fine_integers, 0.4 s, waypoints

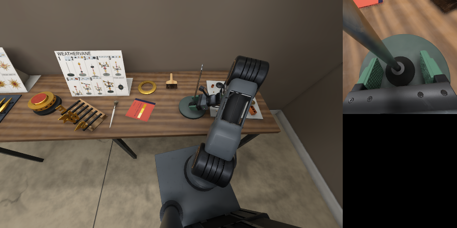R 474 -103 46, 43 74 -53, 87 -50 1, 72. Base. Camera 8 151 717, 52 -12 -84, -22 -98 0
47450,-10259,4610,-20650,-11999,-11547,7236,0,0,0

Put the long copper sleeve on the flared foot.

45685,-15313,7125,-21218,-11361,-11874,3736,-4,0,1
